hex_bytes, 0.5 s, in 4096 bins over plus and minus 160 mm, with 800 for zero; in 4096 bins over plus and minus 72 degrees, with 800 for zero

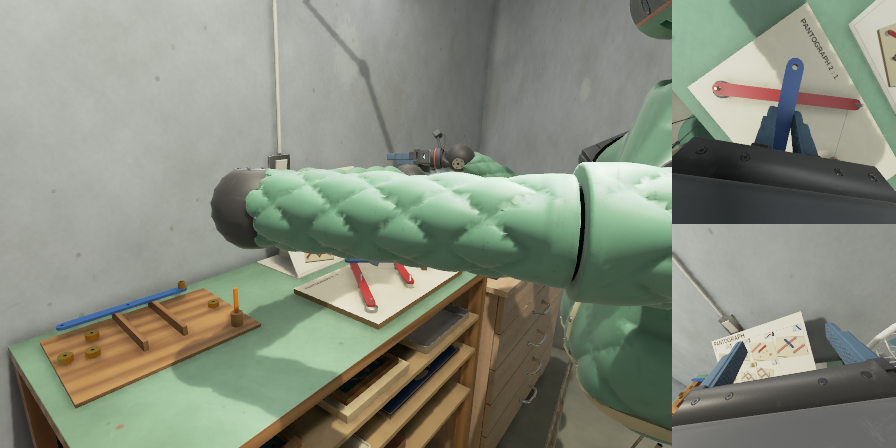R 202 163 1365, -92 7 40, 40 23 89, 110. L 100 364 958, -36 93 -1, -2 0 100, 21. Camera 1345, 0 28 96, 100 0 0

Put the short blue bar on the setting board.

8007F98038008008000006268759008037FF814FFF
